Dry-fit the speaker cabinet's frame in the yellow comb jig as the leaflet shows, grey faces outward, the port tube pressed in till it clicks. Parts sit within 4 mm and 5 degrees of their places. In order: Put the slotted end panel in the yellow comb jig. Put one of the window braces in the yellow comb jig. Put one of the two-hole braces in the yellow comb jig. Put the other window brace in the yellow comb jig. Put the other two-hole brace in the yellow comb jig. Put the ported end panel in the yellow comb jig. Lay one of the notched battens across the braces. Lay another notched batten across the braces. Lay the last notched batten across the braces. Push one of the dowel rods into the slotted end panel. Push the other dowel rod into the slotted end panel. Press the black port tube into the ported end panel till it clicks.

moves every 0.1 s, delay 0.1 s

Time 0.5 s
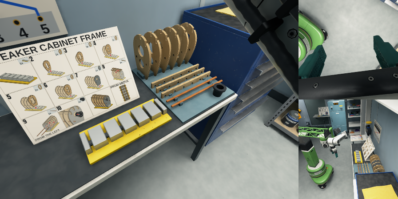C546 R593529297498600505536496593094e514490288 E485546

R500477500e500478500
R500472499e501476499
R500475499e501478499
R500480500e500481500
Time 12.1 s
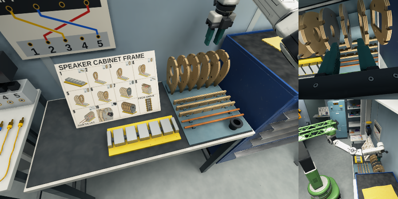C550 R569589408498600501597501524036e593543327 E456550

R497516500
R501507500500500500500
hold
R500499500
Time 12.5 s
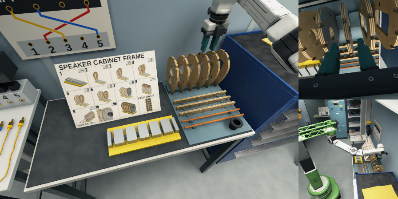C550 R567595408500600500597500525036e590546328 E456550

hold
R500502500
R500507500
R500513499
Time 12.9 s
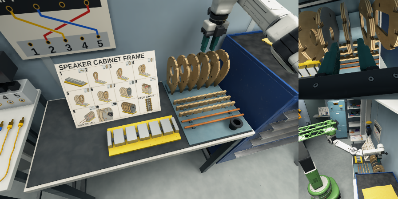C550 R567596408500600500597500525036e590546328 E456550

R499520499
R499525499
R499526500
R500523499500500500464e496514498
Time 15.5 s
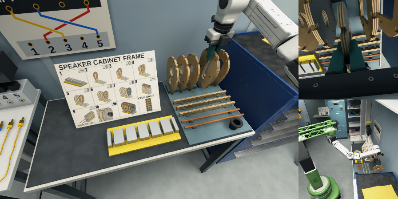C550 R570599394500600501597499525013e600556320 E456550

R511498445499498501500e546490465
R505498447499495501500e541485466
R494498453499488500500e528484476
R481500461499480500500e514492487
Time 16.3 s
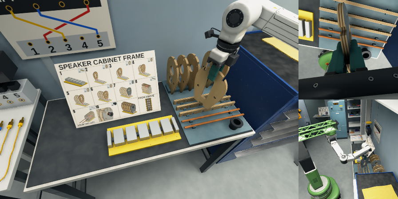C550 R560598359501600500575500566013e622550304 E456550

R454501482500465500500
R454500482500465501500
R455500482500466501500e477500520
R455500482500466500500e474501521
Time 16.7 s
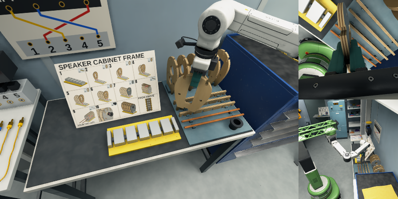C550 R541599351500600500533500595013e615549312 E456550

R455500481500466500500
R455500481500466500500
R455500482500466500500
R455501482500466500500
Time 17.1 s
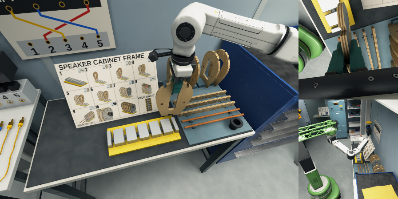C550 R521599343500600500482500598013e602549321 E456550

R455500482500466501500
R455500482500466501500e461500517
R455500482500466500500
R455500482500466500500
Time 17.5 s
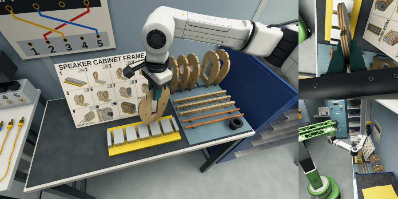C550 R502600335500600500436500577013e586547329 E456550

R456500482500466500500
R456501481500466501500
R455501481500466501500
R456500482500467500500
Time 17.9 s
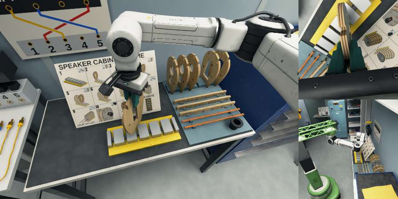C550 R483600327500600500406500535013e567545335 E456550

R459500483500469500500e456497502
R463500485500472501500e461501499
R470500488500477501500
R476499491501482501500
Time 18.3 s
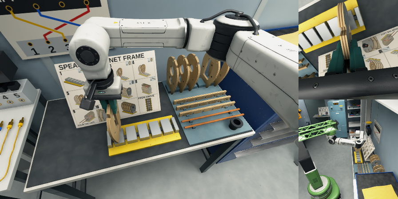C550 R466601320500600499400500491013e549544336 E456550

R484499494501488500500
R491499496500493500500
R497500498500497500500
hold
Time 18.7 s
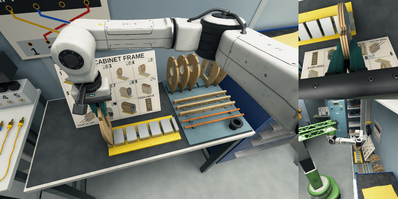C550 R460601318500600500403500476013e541543335 E456550

hold
R500499500
hold
R501502499
R502506499500499500500
R502509499
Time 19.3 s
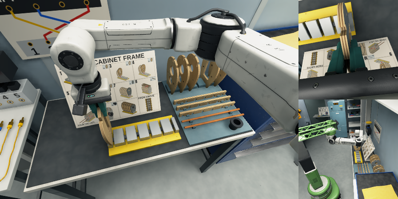C550 R460601318500600500403500475013e540543335 E456550

R501510500
R500513500
R500515500
R500513500
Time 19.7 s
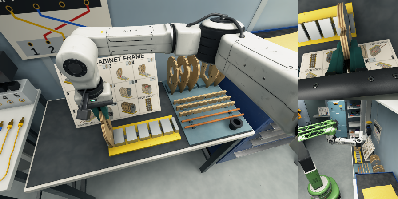C550 R460606318500600500403500475013e541546335 E456550

R500509500
hold
R500501500
hold
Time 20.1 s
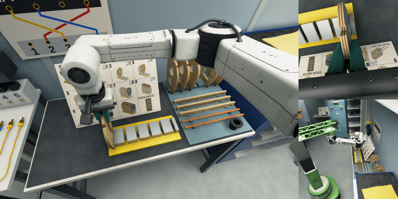C550 R460610318500600500403500475013e541548334 E456550

hold
R501499499500500500523
hold
hold
R500500500
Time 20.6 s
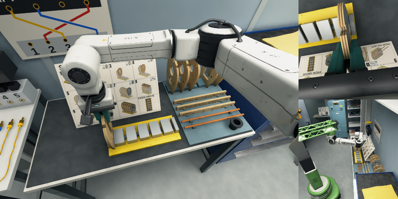C550 R460610318500600500403500475018e541548334 E456550

hold
hold
hold
hold
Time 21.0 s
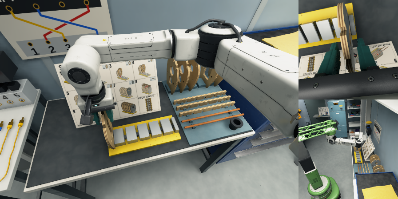C550 R460611318500600500403500475036e541548334 E456550

R499494503
R498486507
R497475513
R498467519500501500500
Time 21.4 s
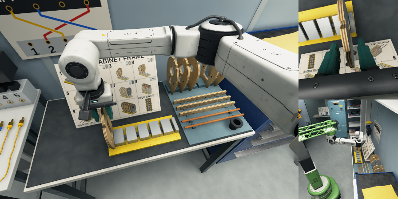C550 R459607320500600500403500475036e541546334 E456550

R506469522500507500500
R516477524500514500500
R528488525500521500500e531498503
R537496525500527500500e537506501
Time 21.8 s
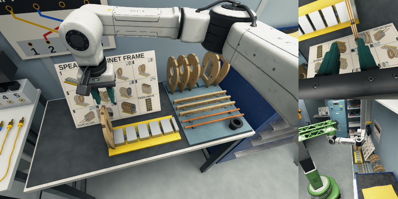C550 R463595330500600500401500489036e544539336 E456550

R543500526500531500500e543507499
R546501527499533500500e546504497
R546501528500533500500
R546501527500533500500
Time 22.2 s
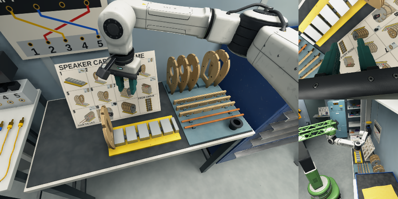C550 R482595341500600500406500535036e562542336 E456550

R546500527500533500500
R546500528500533499500
R545501527500532499500
R545501527500532500500
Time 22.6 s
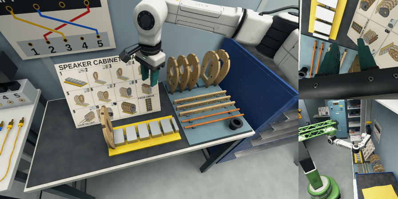C550 R501596353500600500434500575036e580542333 E456550

R546500528500533502500e533507486
R545500528501533503500
R544501528502532504500
R544500529503532506500
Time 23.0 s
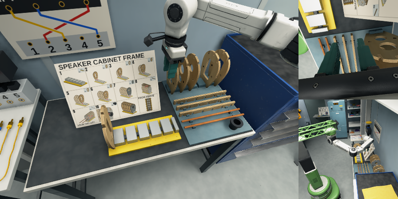C550 R521596365497600501477498597036e594544327 E456550

R545500529504532507500
R544500528505532508500
R543500529506531509500
R544500530506531509500e522513479
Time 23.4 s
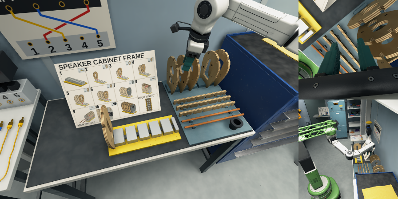C550 R540596378488599511525492596036e607547318 E456550

R545501529505532509500e518515480
R545500529505532509500
R545500529506532508500
R544500529506531508500
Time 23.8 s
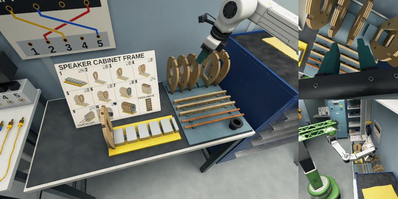C550 R559596391484595525568492573036e615552310 E456550

R541500527506528508500
R537499524505525507500
R530499519504521506500
R524500514503517504500
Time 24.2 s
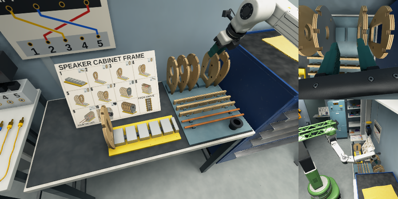C550 R575596402486591539592497540036e619555306 E456550

R516500509502511503500
R509499506501506501500
R504500503501503500500
hold
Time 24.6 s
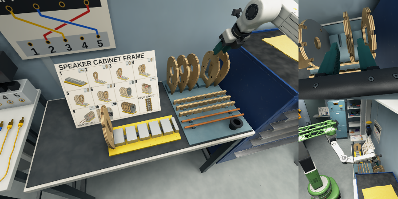C550 R582596406489590542597500526036e619555305 E456550

hold
R500499500
R500500500
R499504502
R498509504
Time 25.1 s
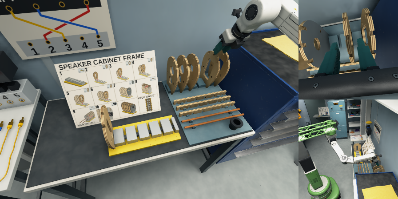C550 R582596406489590543597500525036e619555305 E456550

R498515507
R498520509
R497523511
R496523510500500500464
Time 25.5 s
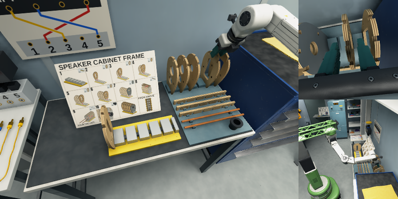C550 R581604410489590543597500525036e617557307 E456550

R498518508
R498512505
R500506502
hold
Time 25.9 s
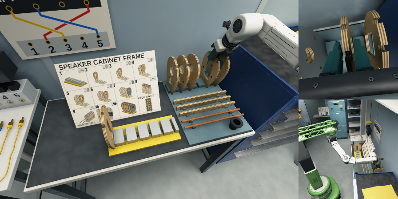C550 R580611413489590543597500525021e613560309 E456550

R500500500
hold
hold
R500493500
R500485500
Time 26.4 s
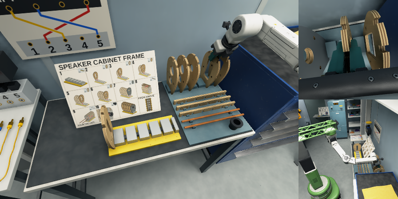C550 R580611413489590543597500525013e613560309 E456550

R501474496
R503470489
R507476473
R510488458e526509467
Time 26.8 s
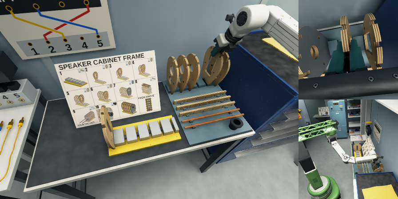C550 R580602411489590543597500525013e616556308 E456550

R513495450e527513460
R512497449
R508498448
R501498448
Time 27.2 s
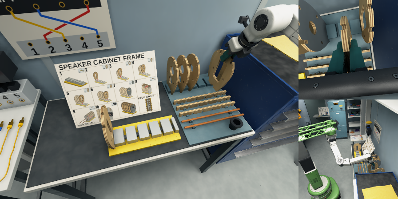C550 R585598391489589543597499525013e627560292 E456550

R488499452
R473499458
R460501467
R453501475
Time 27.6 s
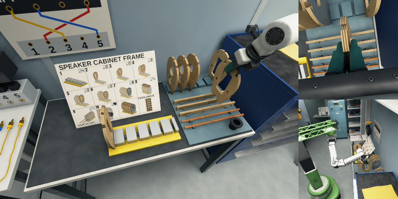C550 R581598371489589543597499525013e633564279 E456550

R450501479
R450500479500500501500
R450500479
R450501480e480509526
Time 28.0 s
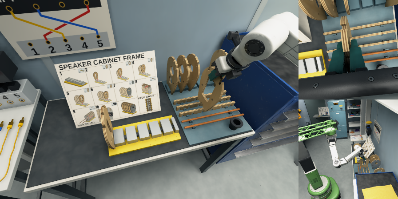C550 R560598360489590543597500525013e629566284 E456550

R450501480
R450500480
R450500479499500500500
R450501479
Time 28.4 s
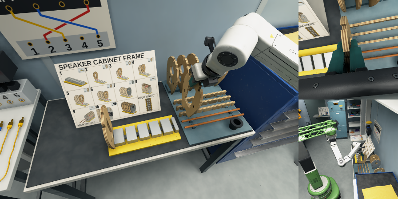C550 R539599352489589543597500525013e620569296 E456550

R451501480
R451500479e463489538
R450500479e462474543
R450500480e457470542
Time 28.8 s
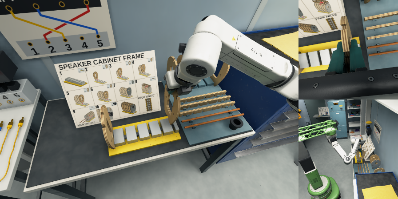C550 R518599343489590543597500525013e604568311 E456550

R451501480e451475536
R451500479e447476532
R451500479e443475528
R451500480e441479522
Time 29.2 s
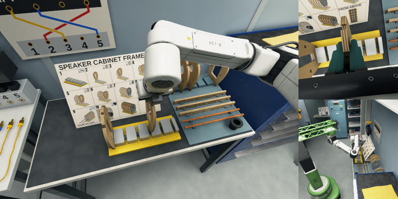C550 R497600334489590543597500525013e583557328 E456550

R454500481e444487514
R459500482e449484510
R470500487e463486506
R482500492e478493502
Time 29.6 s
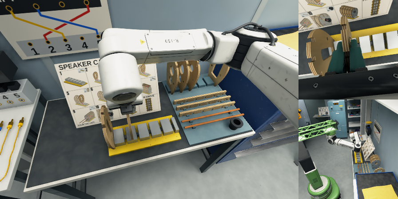C550 R477600325489590543597500525013e559549335 E456550

R492500497
hold
R500499500
hold
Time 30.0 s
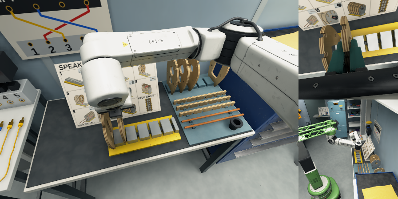C550 R472600323489590543597500525013e553548335 E456550

hold
R501502500
R502505500
R502509500
R501511499
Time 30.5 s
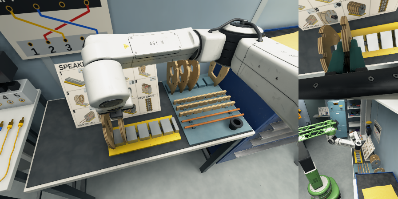C550 R472602324489590543597500525013e553548335 E456550

R500513499
R500514500
R500513500
R500510500
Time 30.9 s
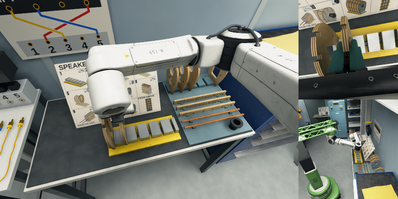C550 R473608323489590543597500525013e554551334 E456550

R500505500
hold
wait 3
R500500499500500500523
hold
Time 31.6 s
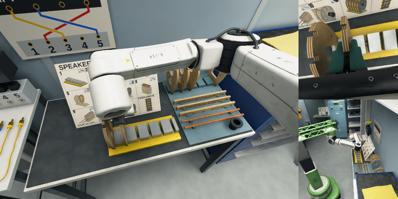C550 R473610324489590543597500525013e554553334 E456550

hold
hold
hold
hold
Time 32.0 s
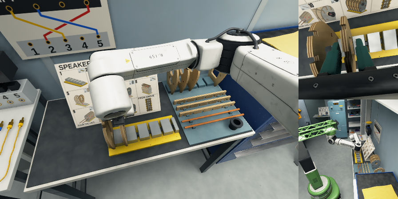C550 R473610323489590543597500525035e554553334 E456550

hold
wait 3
R500494503
R499487507
R497476513
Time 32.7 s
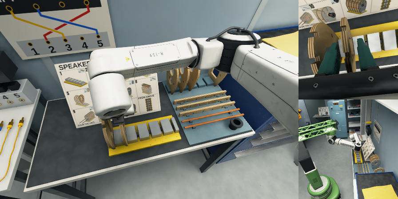C550 R472608324489590543597500525036e554552334 E456550

R497469518
R505469526
R515476532
R525486535499500500500
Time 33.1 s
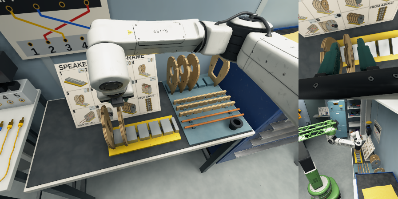C550 R473596333489590543597500525036e557545336 E456550

R532496536
R536500537499500500500
R537501537
R536501537499500500500
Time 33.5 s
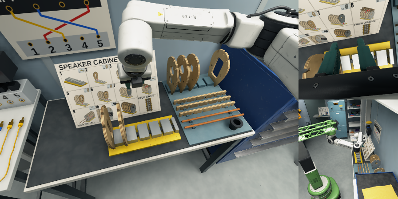C550 R487595349489590541597500525036e574542334 E456550

R536501537
R536501537
R536501536499500499500
R536501536
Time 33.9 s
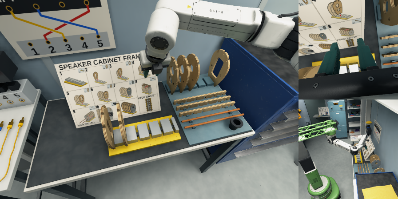C550 R502595365489591540597500525036e589542329 E456550

R536500537
R537500537500500500500
R536501536499500500500
R533501534
